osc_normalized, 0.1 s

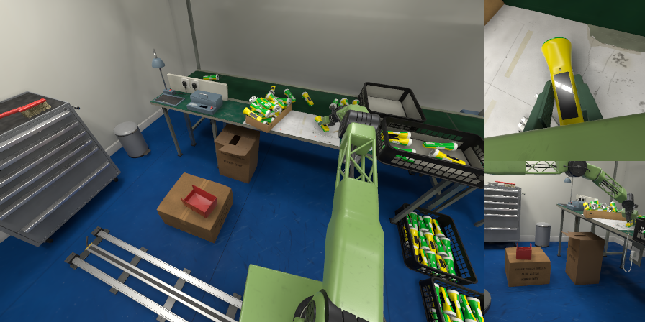R 1296 -124 770, 59 29 -76, 44 -90 0, 35. Base. Camera 18 212 1597, 67 15 -73, 22 -98 0

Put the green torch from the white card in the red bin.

[0.000, 0.000, 0.038, 0.000, 0.000, 0.000, 0.54, 0.000, 0.000, 0.000]
